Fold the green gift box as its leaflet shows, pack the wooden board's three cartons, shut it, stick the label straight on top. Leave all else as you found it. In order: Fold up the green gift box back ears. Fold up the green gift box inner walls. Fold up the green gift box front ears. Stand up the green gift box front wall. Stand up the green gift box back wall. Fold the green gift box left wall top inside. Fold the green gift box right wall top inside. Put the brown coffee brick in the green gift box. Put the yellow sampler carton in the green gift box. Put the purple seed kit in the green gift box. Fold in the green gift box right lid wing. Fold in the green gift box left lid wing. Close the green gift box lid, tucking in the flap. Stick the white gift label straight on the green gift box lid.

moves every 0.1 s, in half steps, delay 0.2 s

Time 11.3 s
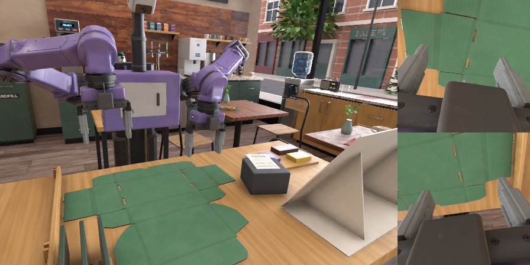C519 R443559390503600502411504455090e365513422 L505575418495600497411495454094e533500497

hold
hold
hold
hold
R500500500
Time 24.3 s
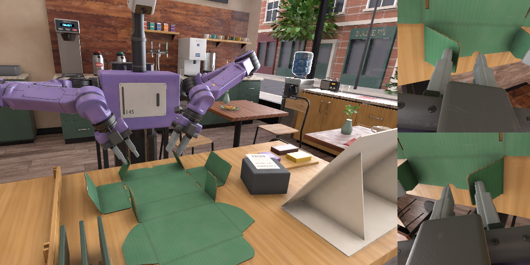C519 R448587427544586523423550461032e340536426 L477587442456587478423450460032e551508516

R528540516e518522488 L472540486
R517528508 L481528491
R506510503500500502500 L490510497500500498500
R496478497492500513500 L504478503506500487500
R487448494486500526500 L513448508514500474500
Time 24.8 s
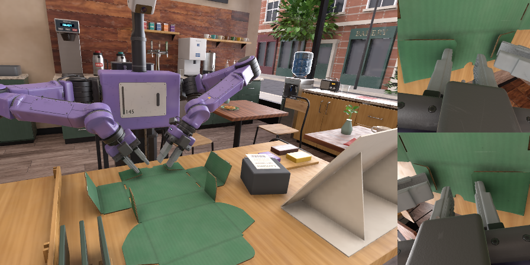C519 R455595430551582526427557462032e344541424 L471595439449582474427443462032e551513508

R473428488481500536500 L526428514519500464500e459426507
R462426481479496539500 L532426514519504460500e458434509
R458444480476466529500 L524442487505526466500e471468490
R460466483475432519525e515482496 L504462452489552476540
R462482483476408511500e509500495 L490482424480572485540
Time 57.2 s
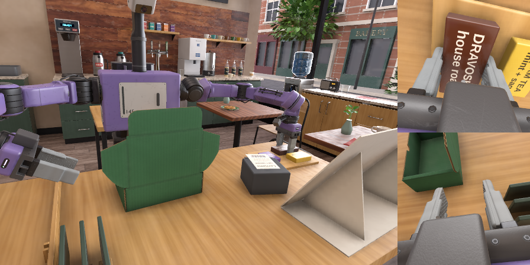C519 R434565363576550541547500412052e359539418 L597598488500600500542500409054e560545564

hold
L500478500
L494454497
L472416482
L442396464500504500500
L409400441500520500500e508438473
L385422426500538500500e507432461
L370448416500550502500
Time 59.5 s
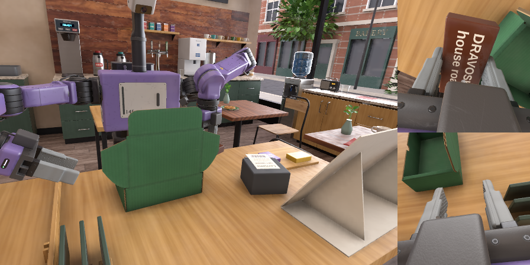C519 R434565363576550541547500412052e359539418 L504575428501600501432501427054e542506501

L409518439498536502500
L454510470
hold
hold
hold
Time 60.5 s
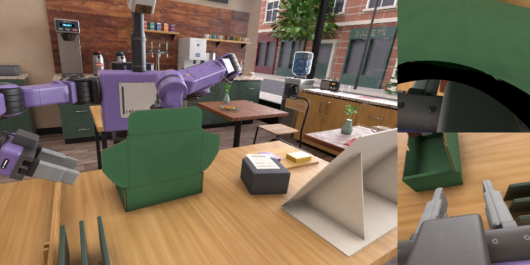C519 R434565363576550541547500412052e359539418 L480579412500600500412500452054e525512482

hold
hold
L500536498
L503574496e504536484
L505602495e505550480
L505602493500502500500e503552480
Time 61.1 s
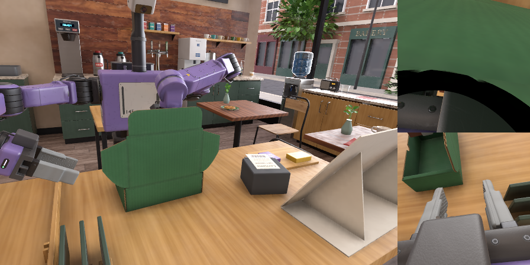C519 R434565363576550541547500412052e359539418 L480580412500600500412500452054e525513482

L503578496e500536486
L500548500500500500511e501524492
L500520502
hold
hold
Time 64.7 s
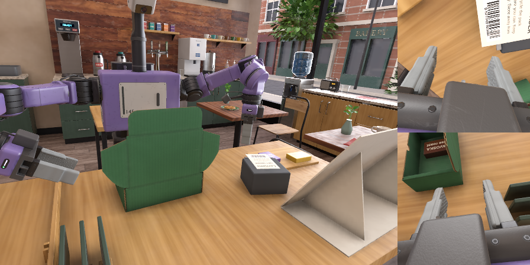C519 R434565363576550541548500412052e358539418 L547573450499600499477499403071e558513534

L647518562502450498503e511536542
L648522556502450498500e506528529
L648528552502450498500e504520513
L649536544502450498500e505516491
L641542535500454498500
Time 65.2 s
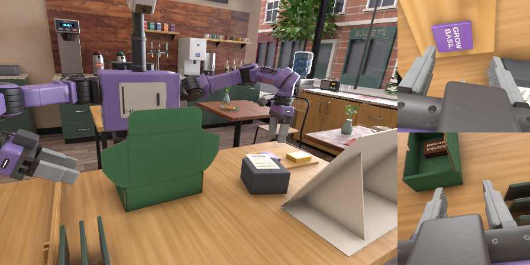C519 R434565363576550541547500412052e358539418 L579575464499600500515500401074e561521546

L600532522500468498500
L551518511
hold
hold
hold
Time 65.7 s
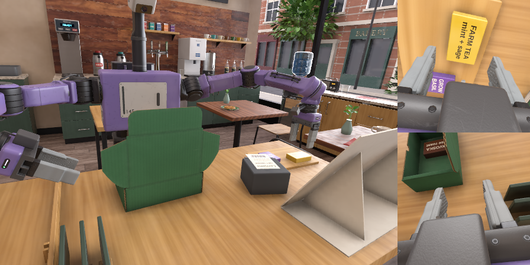C519 R435565363576550541547500412052e358539418 L605582471498600500543500410074e562523542

hold
hold
L500502500
hold
L500502498
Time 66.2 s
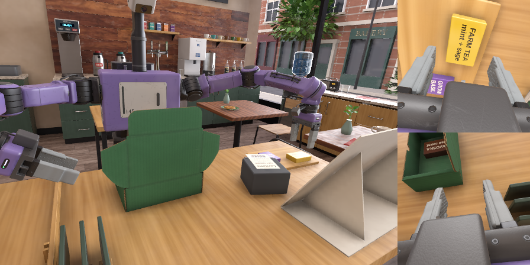C519 R434565363576550541547500412052e358539418 L605582471499600500543500410074e562524542

hold
hold
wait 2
L498520502
L498542502500502500500
L498558502500504500500
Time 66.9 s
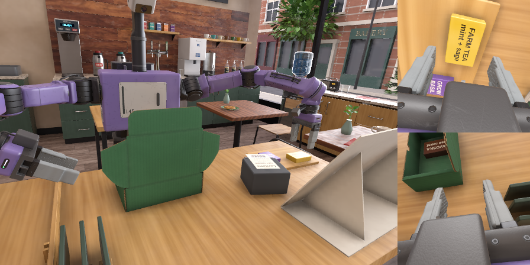C519 R434565363576550541547500412052e358539418 L605582470500600500543500410074e562524542

L500558500
L500552500
L500544500
L500530500
L500516500
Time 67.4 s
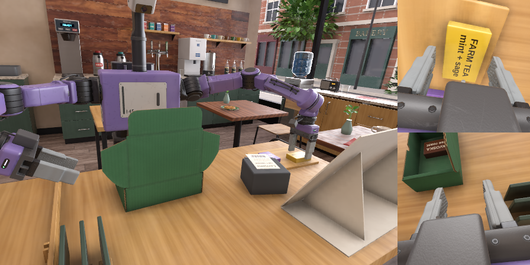C519 R434565363576550541547500412052e358539418 L605594471499600500542500409074e562526542

hold
hold
L500500500500500500478
hold
hold
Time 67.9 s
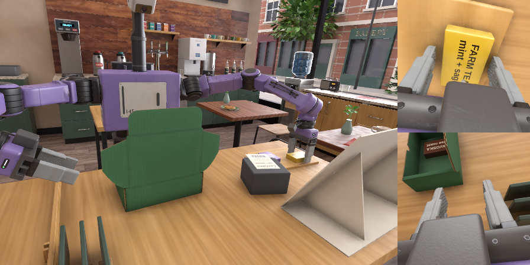C519 R434565363576550541547500412052e358539418 L605597470500600500542500409074e562527541

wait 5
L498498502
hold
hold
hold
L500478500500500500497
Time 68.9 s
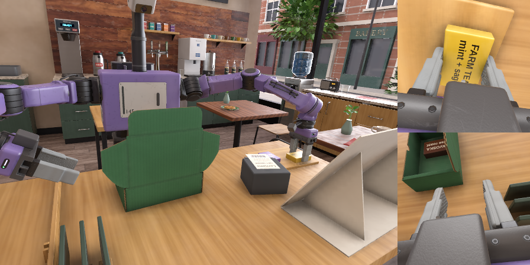C519 R434565363576550541547500412052e358539418 L605597471500600500542500409054e562527541

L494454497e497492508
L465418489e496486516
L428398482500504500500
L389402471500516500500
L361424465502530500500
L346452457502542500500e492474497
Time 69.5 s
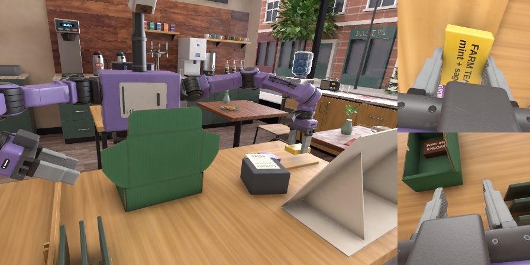C519 R435565363576550541548500412052e358539418 L600586469500600499541500409055e562525544

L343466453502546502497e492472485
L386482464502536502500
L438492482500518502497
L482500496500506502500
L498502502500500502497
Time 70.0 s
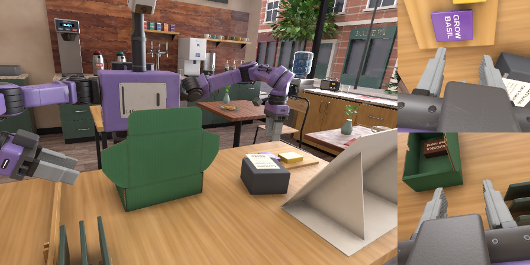C519 R434565363576550541548500412052e358539418 L569573460501600500515500401048e560519544

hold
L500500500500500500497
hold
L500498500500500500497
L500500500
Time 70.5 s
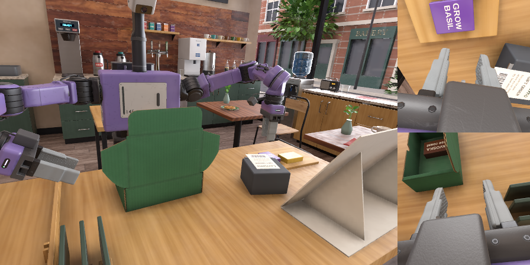C519 R435565363576550541548500412052e358539418 L567574460500600500513500401039e560518543

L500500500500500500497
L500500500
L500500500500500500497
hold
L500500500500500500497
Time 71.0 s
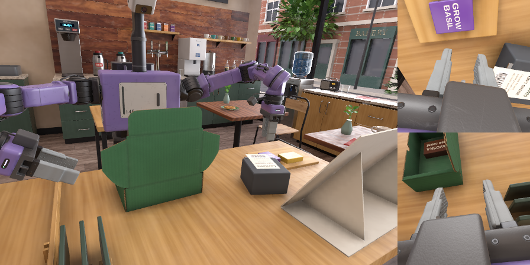C519 R434565363576550541547500412052e358539418 L567573460500600500513500401033e560518543

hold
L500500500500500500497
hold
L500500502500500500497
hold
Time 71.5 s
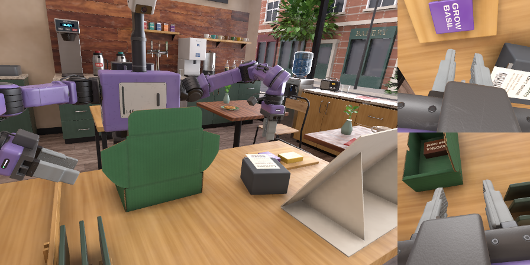C519 R434565363576550541547500412052e358539418 L567573460500600500513500401024e560518543

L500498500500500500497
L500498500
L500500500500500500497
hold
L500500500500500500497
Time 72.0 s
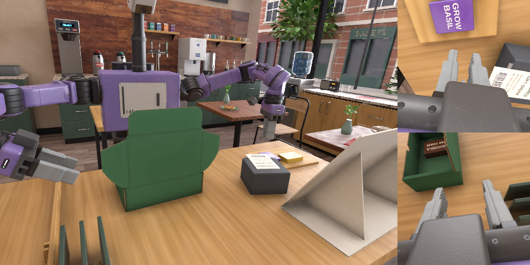C519 R434565363576550541547500412052e358539418 L567573460500600500513500401018e560518543

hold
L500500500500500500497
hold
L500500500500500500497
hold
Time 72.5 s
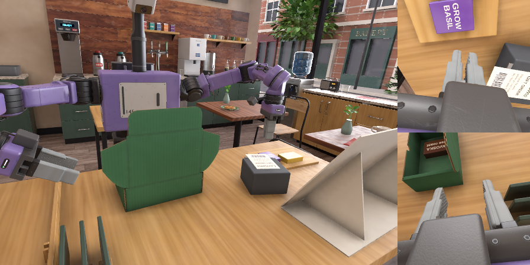C519 R434565363576550541547500412052e358539418 L567573460500600500513500401009e560518543

L504500503500498500540
L533506510500490500540
L570512522500480500540
L599520529500472500532
L609526533500468500500e507524511
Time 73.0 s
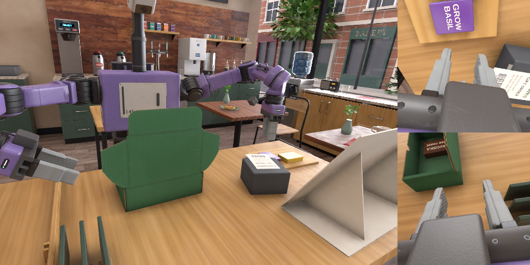C519 R434565363576550541547500412052e358539418 L568574460500600500514500401042e560518544

L607536533500468500500e507526505
L599542529500470498500
L568532521500478498500
L533516510
hold
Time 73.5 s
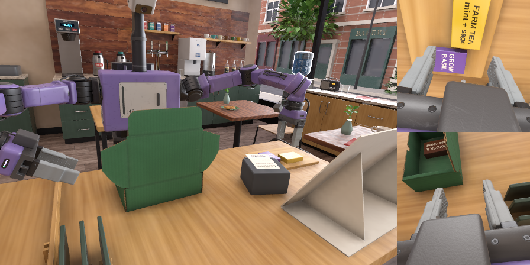C519 R434565363576550541547500412052e358539418 L591580467499600500536500407074e561523545

L500500500
hold
L500502500
L500520498
L500540498
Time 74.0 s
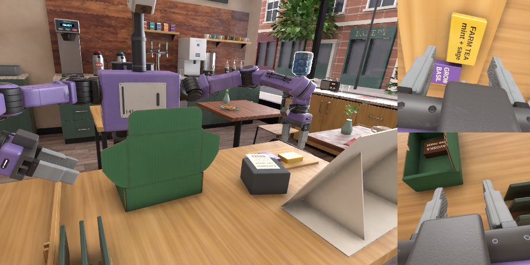C519 R434565363576550541547500412052e358539418 L595582468500600500541500409074e561524545

L502558498500502500500
L502562500
L502556500
L500546500
L500530500
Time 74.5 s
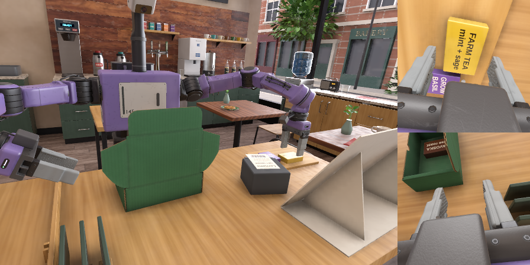C519 R434565363576550541547500412052e358539418 L595591468500600500541500409074e562525544

L500516500
L500506500
hold
hold
L500498500500500500478
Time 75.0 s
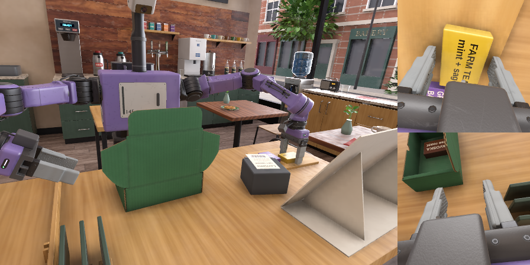C519 R434565363576550541547500412052e358539418 L595598468500600500540500409074e562527543

hold
L500500500
hold
hold
hold
L500480500500500500497
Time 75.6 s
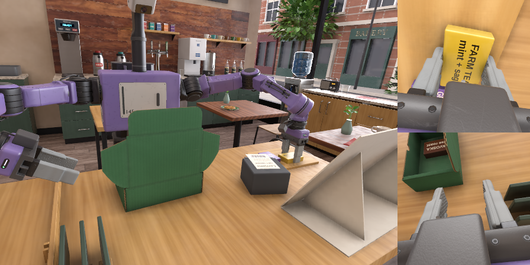C519 R434565363576550541547500412052e358539418 L595598468500600500540500409054e562527543

L494454499e499496508
L469418488
L438400478500502500500
L402404463500516500500
L377424455500530500500e489464488
L362448447500542500500e489464474
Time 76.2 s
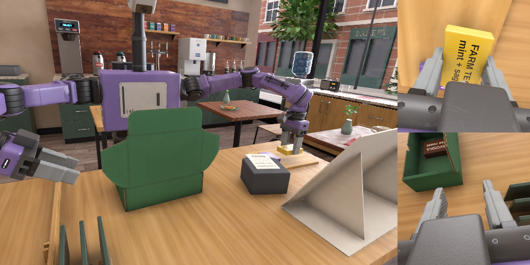C519 R435565364576550541548500412052e358539418 L591586466500600500540500408054e561524545

L356464444500546500500e487460462
L352476442502548500500e485458448
L351484440502548502500e482460437
L351490438500550502500e478462426
L352494434500550502500e472462420
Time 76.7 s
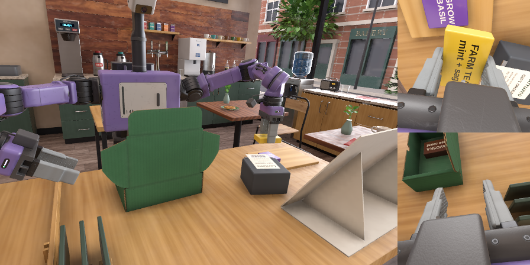C519 R435565363576550541548500412052e358539418 L562574455501600500512500401054e559515539

L354498434500550502500e466466411
L354500432500550502500e460472404
L354504430500550502500e453480399
L354506428500548502500e445486396
L355508426500548502500e438494393
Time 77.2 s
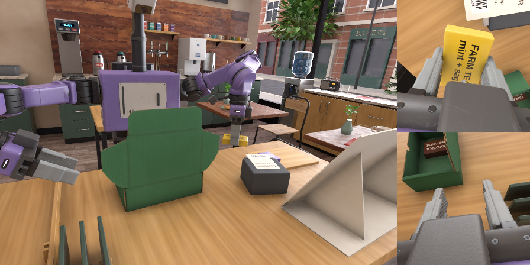C519 R434565363576550541547500412052e358539418 L530572441501600500475501403054e552507520

L357510424498548502500e432502392
L357512422498550502500e424510393
L359514422500550502500e413520395
L362516419500550502500e403530398
L362518417500550502500e394540403
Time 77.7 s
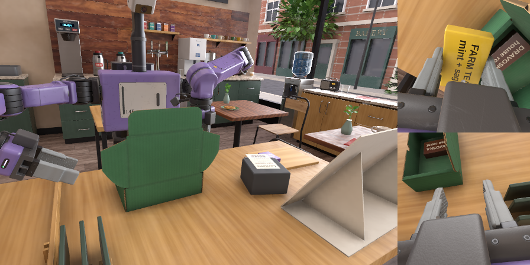C519 R434565363576550541547500412052e358539418 L498574424501600500441501419054e538506497

L365520411498550502500e385550410
L374522416498546502500e379556421
L413518442498532502500
L455510472
hold
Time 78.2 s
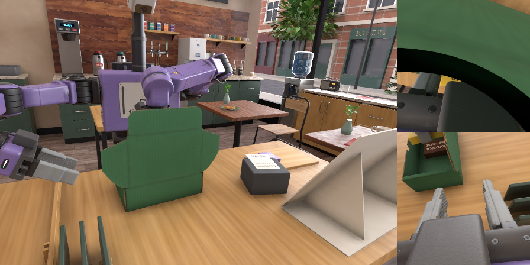C519 R434565363576550541547500412052e358539418 L469577406500600501415501447054e514514475

hold
hold
L500538498
L500574498
L502604500e508546487
